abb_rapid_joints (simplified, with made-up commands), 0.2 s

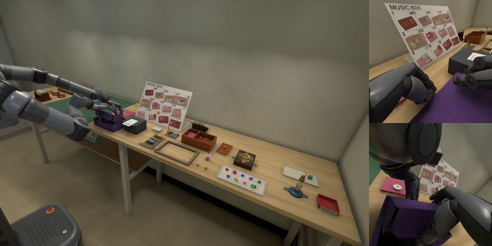R joints 42 25 -67 98 -9 -91 100, 599 -14 88, 35 -2 -94, 86 -40 33, 94, tips 18 -7 123, 29 103 124, 6 103 125, -18 105 121. L joints 68 37 -84 70 89 -23 36, 699 9 42, -15 -48 -87, -96 29 1, 0, tips 16 -43 123, 24 -53 125, 6 -53 124, -13 -51 121. Torso joints 677. Base. Camera -16 -1135 670, 72 53 -45, 62 -78 7
T_ROB_R: MoveAbsJ [41.9,25.2,-67.1,97.8,-8.6,-90.7,99.9], v10, fine, tool0;
T_ROB_R: g_MoveTo 93.5;
T_ROB_R: Set_thumb [17.7,-6.7,122.6];
T_ROB_R: Set_index [28.8,103.3,124.4];
T_ROB_R: Set_middle [5.6,103.5,124.5];
T_ROB_R: Set_ring [-17.8,104.6,120.5];
T_ROB_L: MoveAbsJ [68.1,36.7,-83.6,69.7,88.6,-23.0,36.5], v10, fine, tool0;
T_ROB_L: g_MoveTo 0.0;
T_ROB_L: Set_thumb [15.9,-42.8,122.9];
T_ROB_L: Set_index [24.0,-53.2,125.2];
T_ROB_L: Set_middle [5.6,-53.3,124.1];
T_ROB_L: Set_ring [-12.9,-51.3,121.2];
Set_torso [676.7];
Set_base [0.0,0.0,0.0];

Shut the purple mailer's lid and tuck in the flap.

T_ROB_R: MoveAbsJ [41.9,25.1,-67.0,97.6,-8.5,-90.6,100.1], v10, fine, tool0;
T_ROB_R: g_MoveTo 91.0;
T_ROB_R: Set_thumb [18.4,-3.9,123.3];
T_ROB_R: Set_index [29.1,103.6,124.2];
T_ROB_R: Set_middle [5.6,103.6,124.7];
T_ROB_R: Set_ring [-17.9,102.6,120.9];
T_ROB_L: MoveAbsJ [68.1,36.7,-83.6,69.7,88.5,-23.0,36.5], v10, fine, tool0;
T_ROB_L: Set_thumb [16.4,-45.3,122.4];
T_ROB_L: Set_index [24.0,-49.9,124.2];
T_ROB_L: Set_middle [5.6,-52.5,123.7];
T_ROB_L: Set_ring [-13.5,-51.8,121.2];
